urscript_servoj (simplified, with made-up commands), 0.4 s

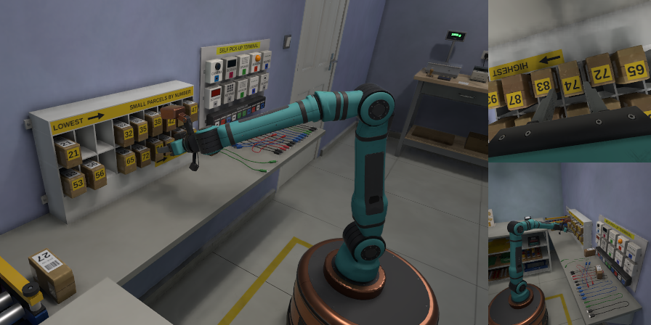R joints -18 7 104 -76 36 92, 871 125 171, 84 -33 -43, 37 93 0, 51. Base. Camera 387 1201 728, 15 -88 -46, -97 -21 9
servoj([-0.3089, 0.1300, 1.8070, -1.3261, 0.6313, 1.6099])
rq_move(137)
set_base([0.000, 0.000, 0.0000])

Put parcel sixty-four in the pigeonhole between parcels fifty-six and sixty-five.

servoj([-0.2759, 0.0485, 1.8748, -1.1145, 0.7946, 1.5234])
rq_move(116)
set_base([0.000, 0.000, 0.0001])
